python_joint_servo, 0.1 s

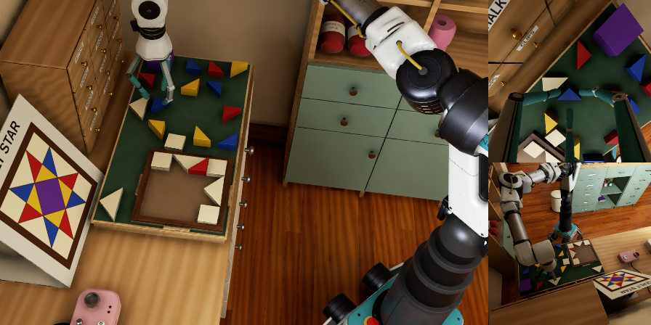R joints 55 103 -71 68 -75 75 -5, 305 -763 79, 0 1 -100, -86 50 0, 44, tips 0 -28 199, 25 15 200, -24 14 199. Torso joints 309. Base. Camera 855 156 1165, -43 -44 -79, -77 63 6
arm.servo_j([0.951, 1.796, -1.247, 1.184, -1.300, 1.305, -0.095])
arm.gripper.move(0.044)
arm.move_thumb(0.000, -0.028, 0.199)
arm.move_index(0.025, 0.015, 0.200)
arm.move_middle(-0.024, 0.014, 0.199)
torso.move(0.309)
base.move(0.000, 0.000, 0.000)

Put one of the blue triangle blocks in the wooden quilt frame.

arm.servo_j([0.948, 1.792, -1.258, 1.184, -1.297, 1.290, -0.094])
arm.gripper.move(0.041)
arm.move_thumb(0.000, -0.025, 0.199)
arm.move_index(0.022, 0.013, 0.199)
arm.move_middle(-0.022, 0.013, 0.199)
